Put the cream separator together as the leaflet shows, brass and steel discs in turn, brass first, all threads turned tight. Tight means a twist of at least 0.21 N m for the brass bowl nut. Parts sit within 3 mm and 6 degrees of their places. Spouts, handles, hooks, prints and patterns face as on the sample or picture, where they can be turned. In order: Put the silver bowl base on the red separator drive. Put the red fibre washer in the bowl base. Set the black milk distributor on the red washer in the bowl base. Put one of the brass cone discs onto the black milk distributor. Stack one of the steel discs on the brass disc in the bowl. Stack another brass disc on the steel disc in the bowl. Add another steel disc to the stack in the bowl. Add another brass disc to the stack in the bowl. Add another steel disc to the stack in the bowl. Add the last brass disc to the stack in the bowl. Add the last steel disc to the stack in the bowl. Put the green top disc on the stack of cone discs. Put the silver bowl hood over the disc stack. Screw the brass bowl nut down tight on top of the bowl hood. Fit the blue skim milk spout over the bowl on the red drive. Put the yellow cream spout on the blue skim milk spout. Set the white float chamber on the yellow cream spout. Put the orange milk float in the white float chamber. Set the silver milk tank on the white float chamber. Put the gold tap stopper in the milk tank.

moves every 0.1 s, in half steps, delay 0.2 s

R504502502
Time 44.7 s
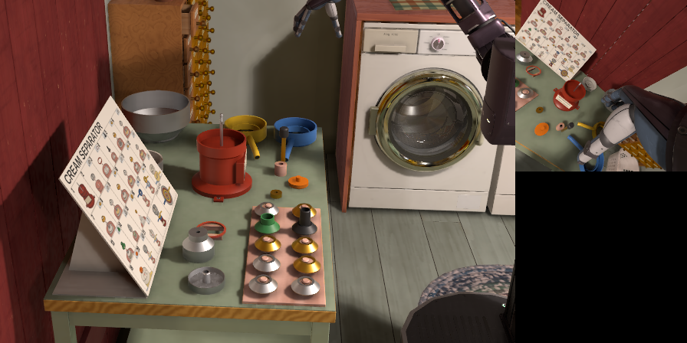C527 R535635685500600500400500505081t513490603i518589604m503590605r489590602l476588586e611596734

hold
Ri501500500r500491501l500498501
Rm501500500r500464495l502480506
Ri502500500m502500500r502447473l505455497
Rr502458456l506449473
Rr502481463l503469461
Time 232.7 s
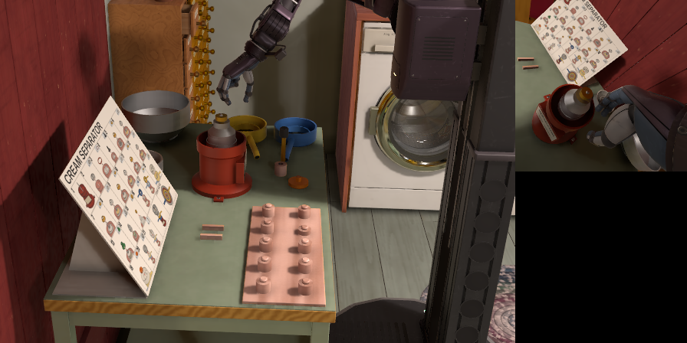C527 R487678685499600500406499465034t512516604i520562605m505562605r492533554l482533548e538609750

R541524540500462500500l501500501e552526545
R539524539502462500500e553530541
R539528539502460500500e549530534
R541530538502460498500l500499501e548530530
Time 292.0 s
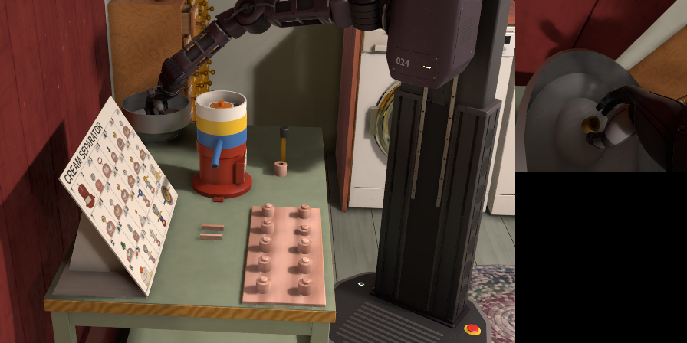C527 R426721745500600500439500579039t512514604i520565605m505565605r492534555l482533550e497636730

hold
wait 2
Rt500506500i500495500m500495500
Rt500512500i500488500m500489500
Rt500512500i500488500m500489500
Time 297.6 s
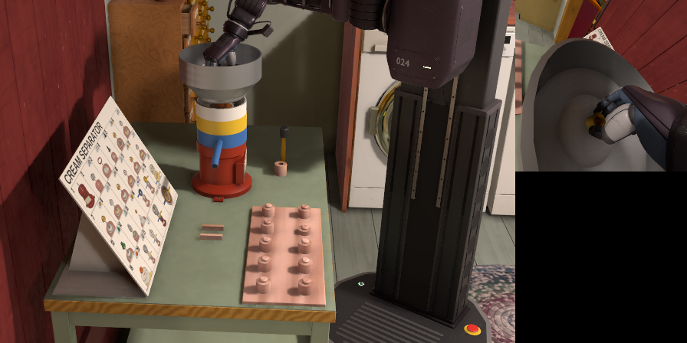C527 R477663670500600499421500439018t513524604i521554605m506555605r491536547l481536543e508622752

R502512498
hold
hold
hold
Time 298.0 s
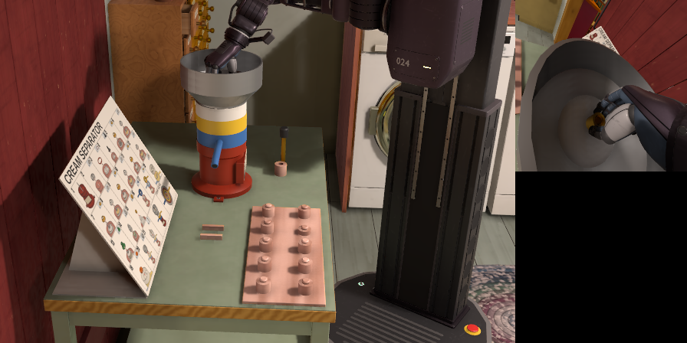C527 R477667670499600498421498439018t513524604i521554605m506555605r491536547l481536543e509622753

Rt502513496i499494498m499494497
Rt500501500i500499500m500499500
R502496498t500498500i500502500m500502500
R502492498t500496500i500504500m501504500
R502472498t500490500i500510500m500510500r500500501l500500501
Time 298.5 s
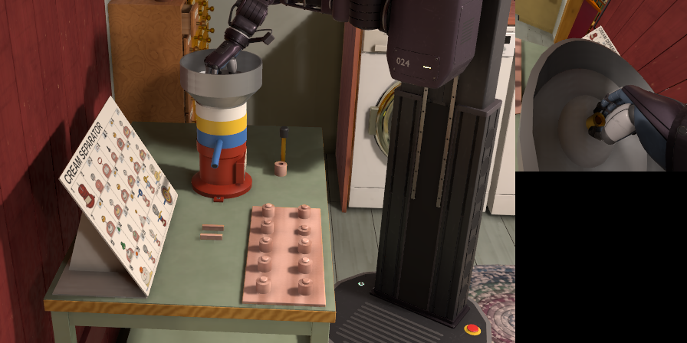C527 R477667670499600498421498439020t513523605i521555605m505556605r491536547l481536543e509622753

R502450500500496500500t500490500i499510500m500510500r500500503l501497503
R510436505500482500500t500493500i499506500m499506500r500499504l500499503
R517432512500468500500t500498500r500498506l501498504
R528432520500462500500
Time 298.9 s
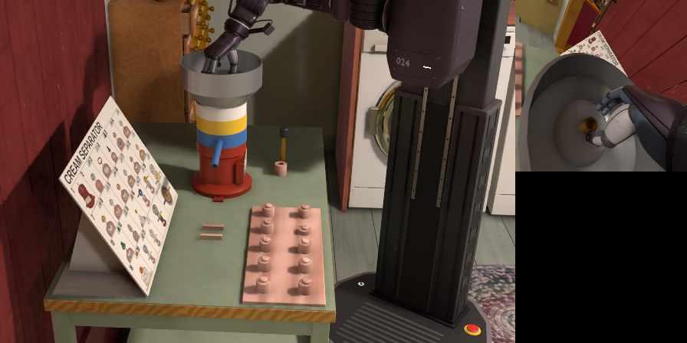C527 R478659671499600497422498437040t513513605i521565605m506566605r491536549l482534545e509622753

R538438527500460500500l501499503
R547444534502458500500r500500502
R555452539502458500500
R563462543502458500500l500500501
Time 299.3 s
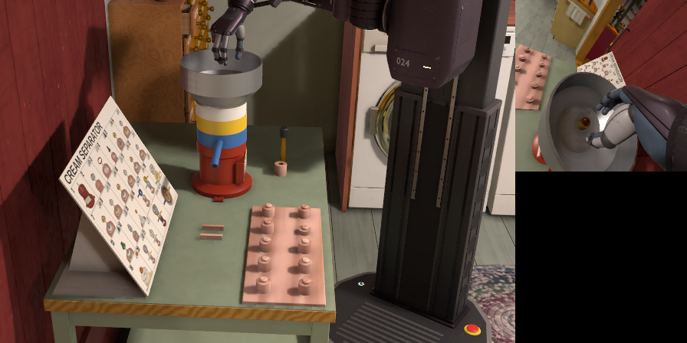C527 R484646676500600497442498419041t513512605i520566605m505566605r491534554l482533549e513621757

R568476546502458500500
R570500548502460498500
R570524546502458498500
R561552535502458498500
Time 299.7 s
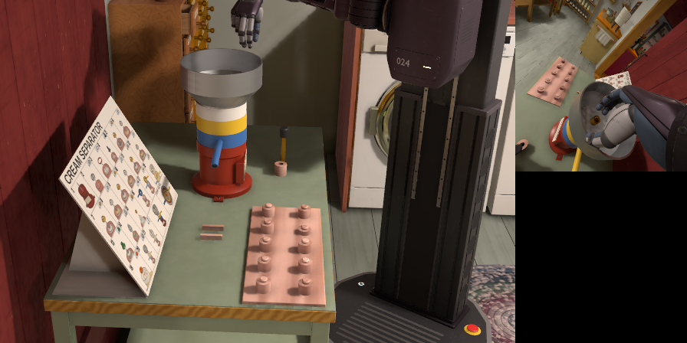C527 R497639685499600498469498405041t513512605i520566605m505566605r491534555l482533550e521623764

R552574527502458498500
R541590516502460498500e554472529
R534600507500460500500e533468517
R526606500502460500500
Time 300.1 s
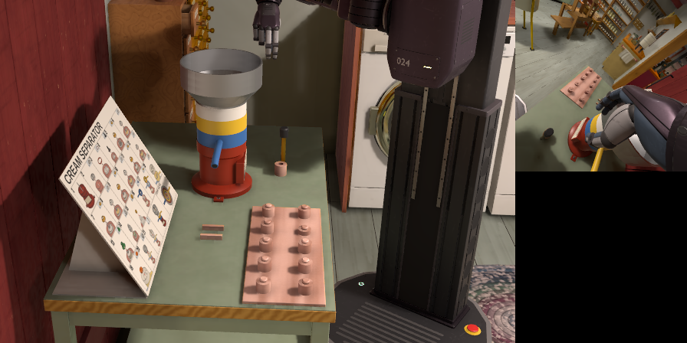C527 R509651692500600499499499400041t513512605i520566605m505566605r491534555l482533550e533627772

R522612496502458500500
R519612492502460500500
R519610490500464502500
R517590491500470502500e464516479
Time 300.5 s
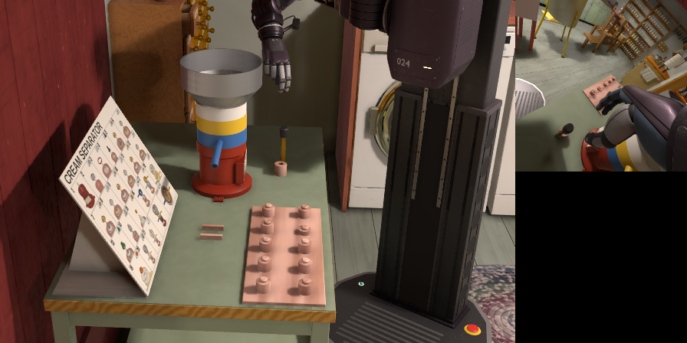C527 R514674693501600500528500404041t513512605i520566605m505566605r491534556l482533550e536623773

R515564493502480502500e473518484
R508534495502490502500e481508486
R502510496500496500500
hold
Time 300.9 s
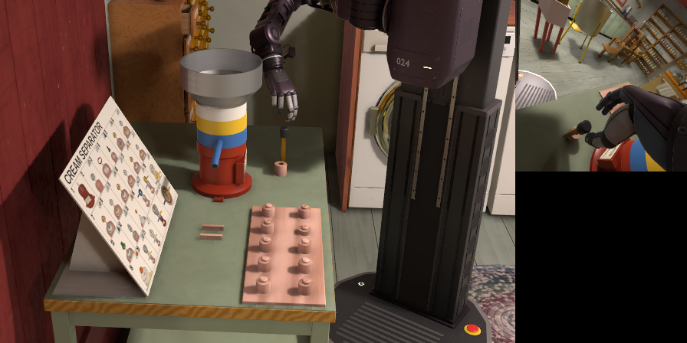C527 R517691691500600500545500411041t513512605i520566605m505566605r491534556l482533550e528626769

hold
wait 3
R500500496
hold
hold
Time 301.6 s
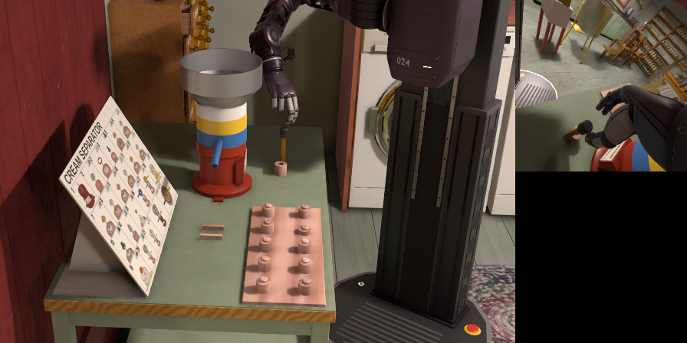C527 R517691691500600500546500411041t513512605i520566605m505566605r491534556l482533550e527626768

hold
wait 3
R500520500
R500540500
R500550500
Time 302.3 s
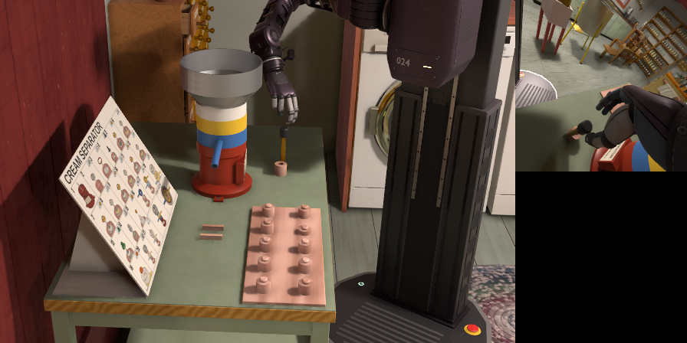C527 R517692691500600500546500411041t513512605i520566605m505566605r491534556l482533550e527626768

R500546498
R500528498
hold
hold
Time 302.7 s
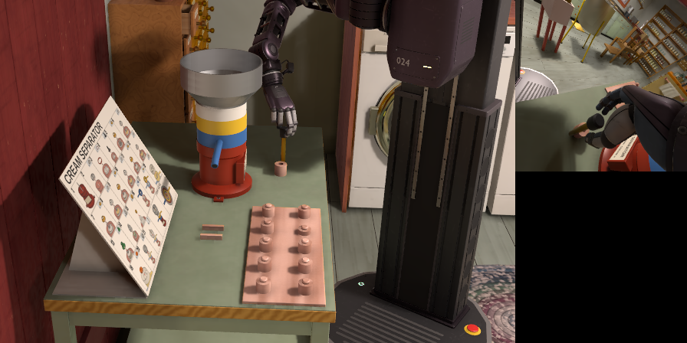C527 R517702691500600500546500411041t513512605i520566605m505566605r491534556l482533550e523626766

hold
Rt500512500i500488500m500488500
hold
R502500498t499509500i500492500m500491500
Rt500505499i499497499m500498499r500500499
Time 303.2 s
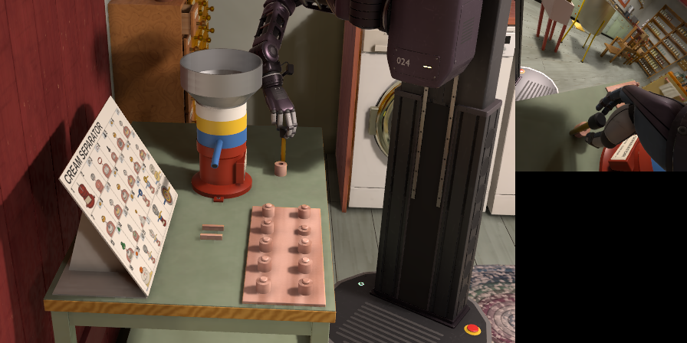C527 R517702691500600500546500411036t513515605i520563606m505564605r491534556l482533550e523626765

Rt501510497i499495498m500496498r500500498l501500498
Rt502515495i499492498m500494497
R500486498r500500498l501500498
R500462498t501513496i499492498m500493498r500500498l501500498
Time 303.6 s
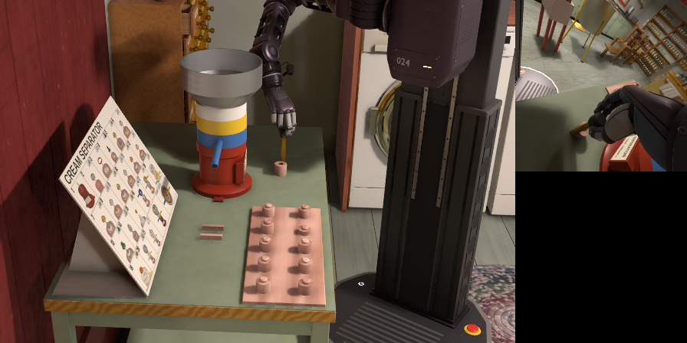C527 R517702692500600500546500411019t513524604i520555605m505555605r491534555l482533550e523626765

R502436498500502500500i499491497r500500498e530498521
R502416498500506500500r500500498l500500498e536502521
R500400496500510500500r500500498l500500498
R497392494500516500500
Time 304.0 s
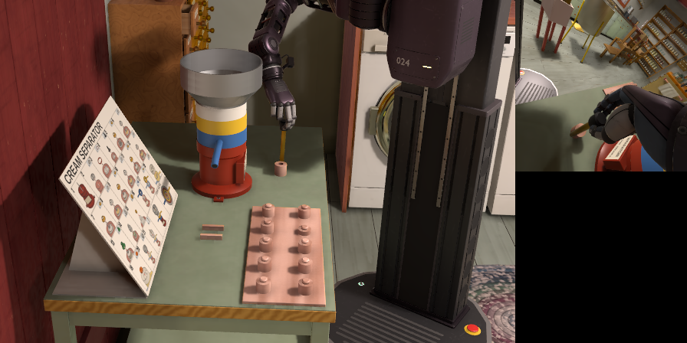C527 R517695692500600500546500411017t513525604i520555605m505555605r491534552l483533547e526626767

R495388490500520500500i498493498r500500498l500501498
R493386487500522500500e508500503
R491386487500522498500r500501498
R487386485500524498500
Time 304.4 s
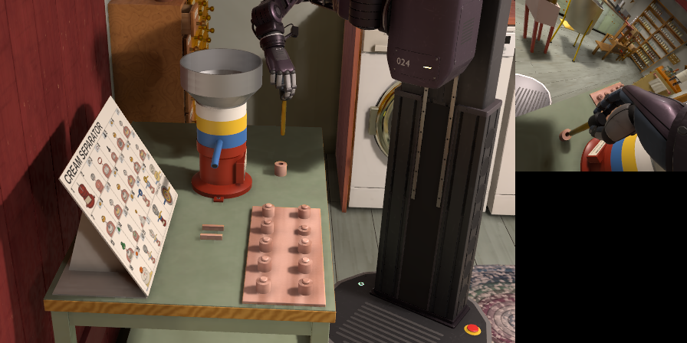C527 R516673691499600500536500407017t513525604i520554605m505554605r492534550l482533545e532624771

R485386483500526498500
R482388480500526500500e481436484
R478388478500526500500r500501499l500501499e487414487
R476388474500526498500e482418478
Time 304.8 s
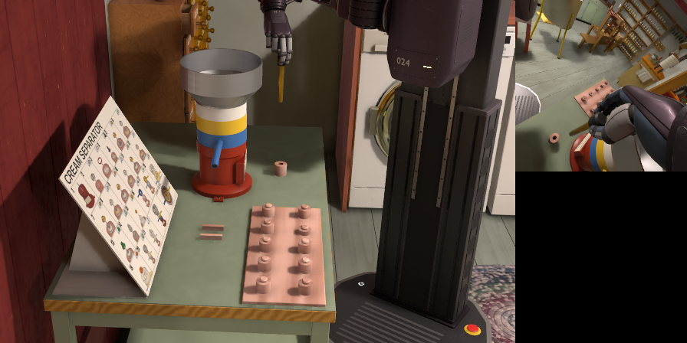C527 R514649689500600500520500402017t513525604i520554605m505554605r492535548l482534544e530623770

R469392469500528498500e476428470
R457398466498530500500e483420464
R441416461498530500500e493412463
R422440455498530500500e490412453
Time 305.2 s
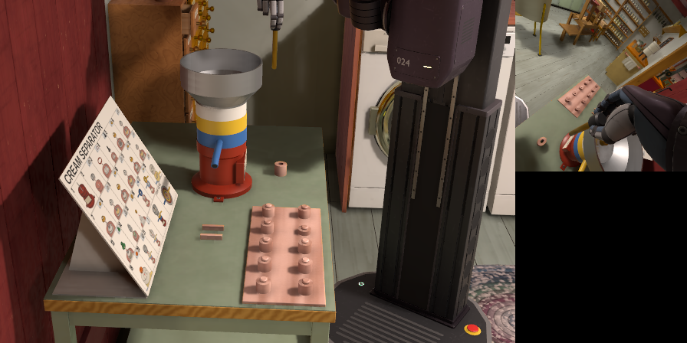C527 R508626684500600501500501400017t513525604i520554605m505554605r492536548l482534543e526606765

R406474452500532500500e478438450
R396502453500534500500e468464451
R405516462498530500500e464486457
R426516472498524502500e469498467
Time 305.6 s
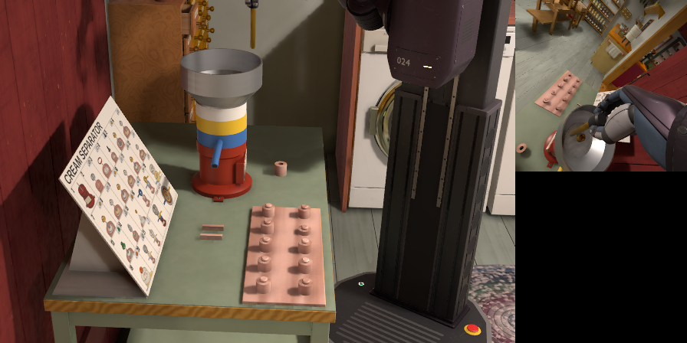C527 R493613676500600501479501402017t513525604i520554605m505554605r492536548l482535543e523589756

R455510482498516502500
R481504490
hold
hold
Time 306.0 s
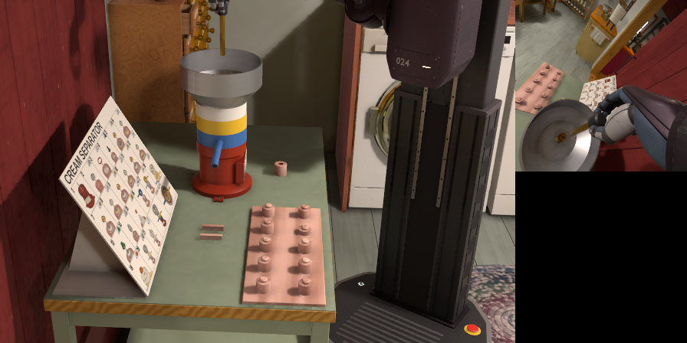C527 R478616671501600500462501407017t513525604i520554605m505554605r492536548l482535543e517587748

hold
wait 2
R504500498
hold
hold
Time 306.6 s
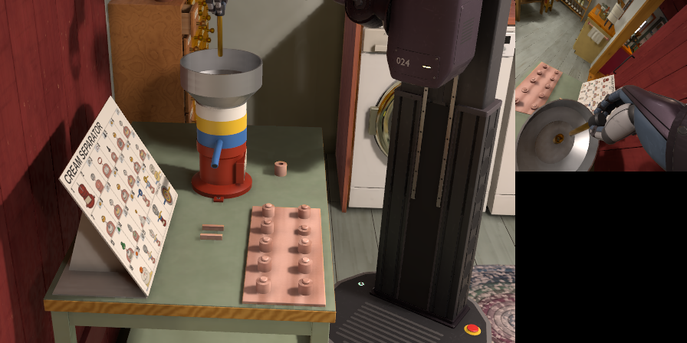C527 R477616670500600500462500408017t513525604i520554605m505554605r492536548l482535543e517587748

hold
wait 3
R504520500
R504544500
R502566500498500502500
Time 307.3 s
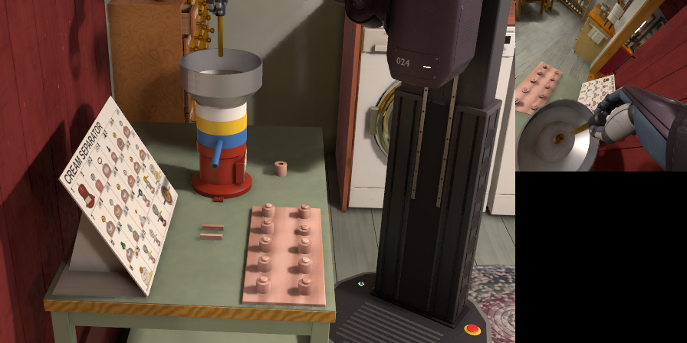C527 R477616670500600500462500408017t513525604i520554605m505554605r492536548l482535543e517587748

R502580498e495530514
R502572498e497520510
R504556498
R504538498
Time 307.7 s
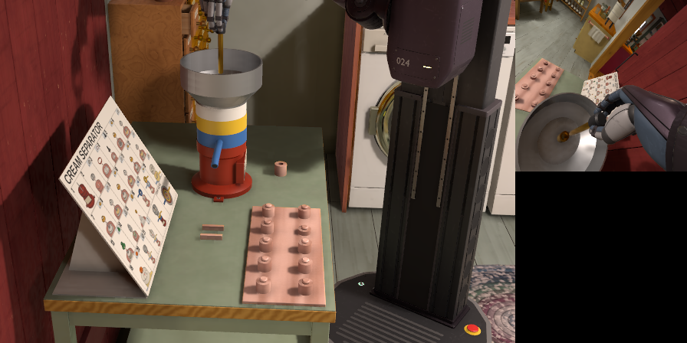C527 R477629671500600499462499408017t513525604i520554605m505554605r492536548l482535543e516592751

R502528498
R500526498
R502528498
R502520498
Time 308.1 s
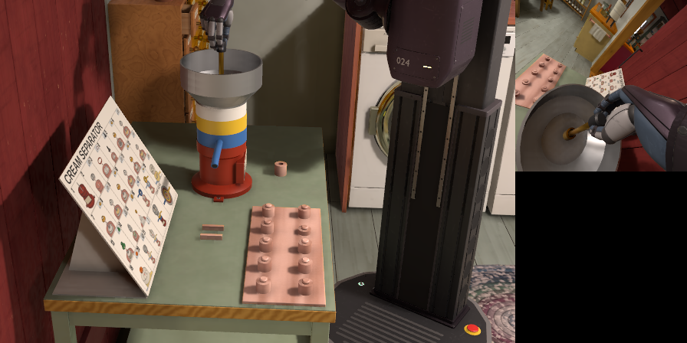C527 R477639671500600499462499408017t513525604i520554605m505554605r492536548l482535543e515595752

hold
hold
Rt502510497i499494498m500495498
Rt501503499i500498499m500498499
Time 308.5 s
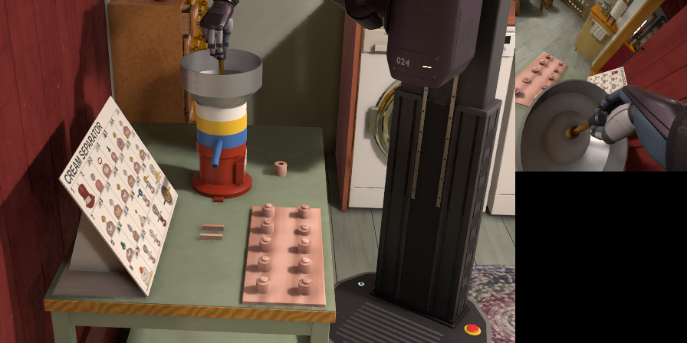C527 R477643671500600499462499408017t513525604i520554605m505554605r492536548l482535543e515595752

Rt500499500i500501500m500501500
Rt500499500i500502500m500502500
hold
hold
hold
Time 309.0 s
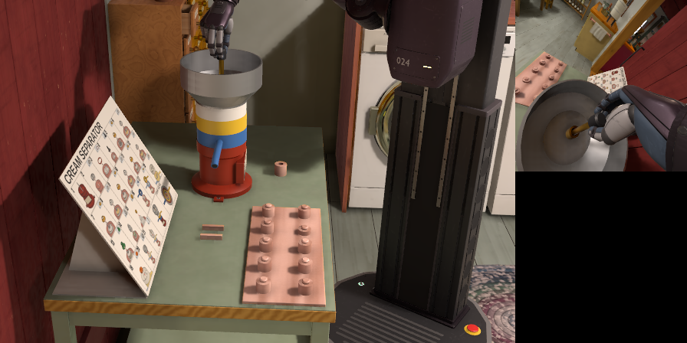C527 R477643671500600499462499408021t513523604i520556605m505556605r492536548l482535543e515595752

Rt500492500i500508500m500508500r500499502l500499502
Rt500491500m500509500r500499504l500499504
R500498498i500507500r500499503
Rr500498503
Rr500498503l500500501
Rl500500501
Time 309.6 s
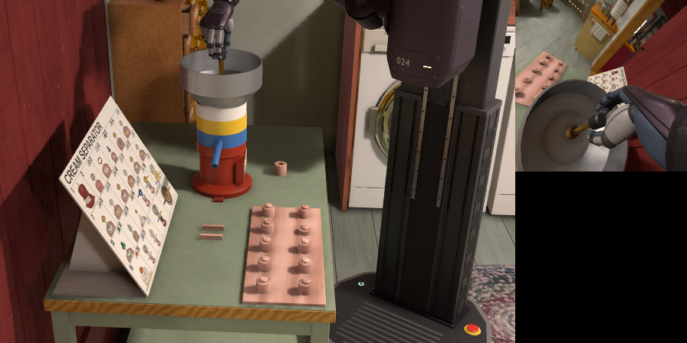C527 R477643671500600499462499408037t513515604i520564605m505564605r492534551l482533546e515595752

R502498498l500500501
Rr500501502l501499503
R502484498
R502462498l500500501
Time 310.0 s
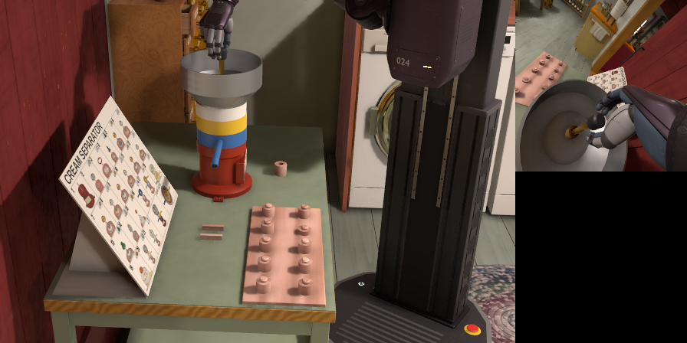C527 R477642671500600499462499408039t513514604i520565605m505565605r492532554l481533548e515595752

R511446517l500500501
R524442550
R530448569
R529460563
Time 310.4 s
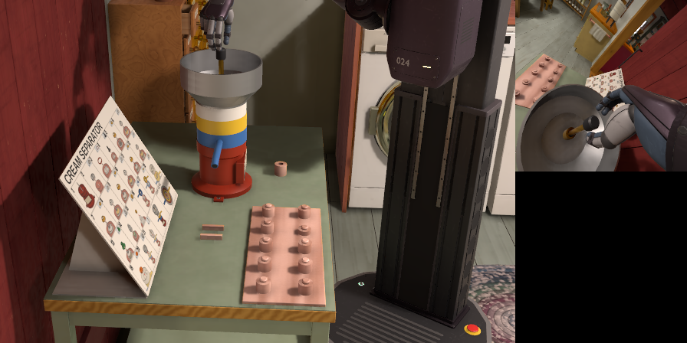C527 R478636672500600499462499408039t513514604i520565605m505565605r492533555l482533550e517594753

R519476538
R507490513
R502498500
hold
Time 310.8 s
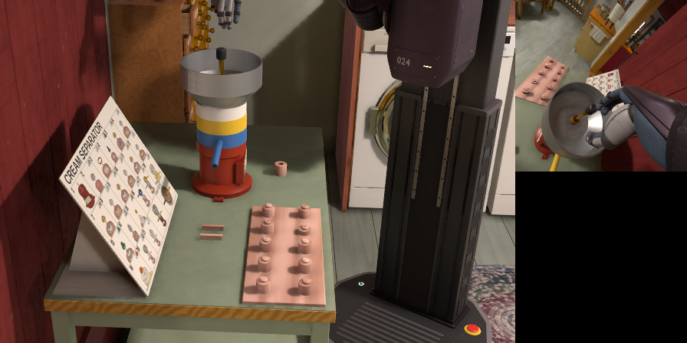C527 R483627684499600498462498408039t513514604i520565605m505565605r492533555l482533550e527592761

hold
hold
hold
hold
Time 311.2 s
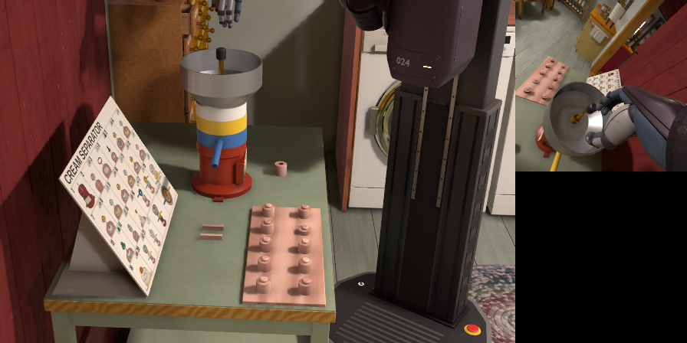C527 R483627684500600499462499408039t513514604i520565605m505565605r492533555l482533550e528592761

hold
hold
hold
hold
